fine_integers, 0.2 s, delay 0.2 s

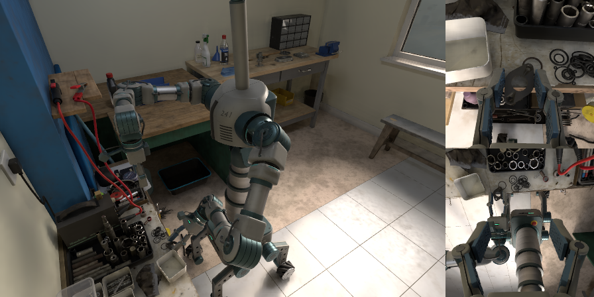R 450 39 329, 1 0 -100, 1 -100 0, 76. L 396 126 23, 82 1 -57, 2 -100 1, 39. Base. Camera 512 778 924, -38 -73 -57, -88 47 -1
44988,3855,32916,31410,127,197,7635,39591,12569,2343,-27836,-366,-14495,3902,0,0,0

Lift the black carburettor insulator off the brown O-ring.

44031,5400,27338,31296,754,2209,2426,39996,12985,7039,-27867,-350,-14443,2967,6,-1,0
